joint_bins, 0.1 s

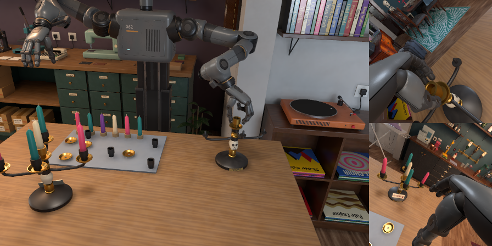R joints 49 118 -46 139 73 -41 66, 522 -299 1255, 15 13 -98, 99 -8 14, 96, tips 17 -13 122, 29 106 123, 6 107 125, -18 107 121. L joints 19 83 -34 116 45 -94 117, 504 468 1067, 1 -1 -100, -20 -98 1, 35, tips 16 -20 124, 26 -72 124, 6 -71 124, -13 -40 66. Torso joints 795. Camera 1569 350 1557, -89 -8 -44, -11 99 3

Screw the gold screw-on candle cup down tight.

128 128 128 128 129 128 128 255 128 128 128 128 128 128 128 128 128 128 128 128 137 122 124 120 136 114 146 87 128 128 128 128 128 128 128 128 128 128 128 128 128
